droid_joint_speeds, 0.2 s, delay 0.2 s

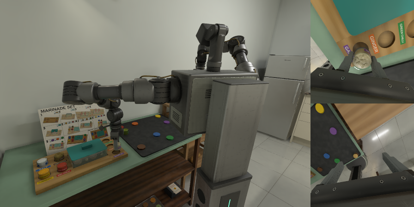R joints 133 25 -129 88 -74 39 145, 560 -279 1179, 0 0 -100, 0 -100 0, 110. L joints 85 73 -114 126 -67 -18 35, 325 437 847, 0 0 -100, 97 -26 1, 49. Torso joints 764. Base. Camera -564 490 1402, 90 -31 -30, -31 -95 3

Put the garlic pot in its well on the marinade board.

[0.01, 0.01, 0.02, 0.03, 0.00, -0.01, 0.03, 0.00, 0.00, 0.02, 0.00, 0.01, 0.01, -0.01, -0.02, 0.67, 0.000, 0.000, 0.000, 0.00]
